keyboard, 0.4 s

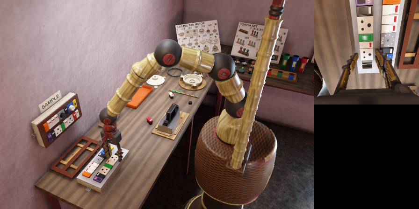R -229 1058 941, 0 100 1, -90 0 43, 58. Base. Camera 1122, 0 61 80, 100 0 0

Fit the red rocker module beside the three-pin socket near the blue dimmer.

> d3 r19 w6 q3
